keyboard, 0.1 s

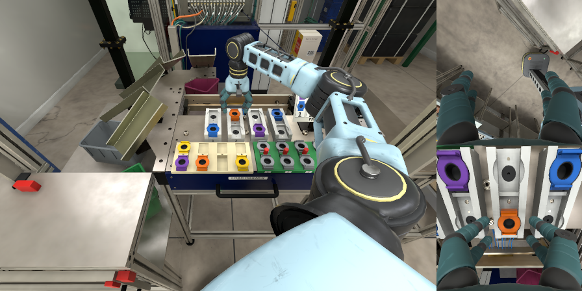R 67 435 589, 0 100 0, -100 0 0, 62, tips 19 -39 131, 19 39 131, -19 38 131, -19 -38 131. L -529 55 -184, 0 100 0, 74 0 67, 112, tips 19 66 131, 19 -66 131, -19 -66 131, -19 66 131. Base. Head -42 48. Camera 503, 0 75 67, 100 0 0

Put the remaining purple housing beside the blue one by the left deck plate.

R> a4 r1 s5
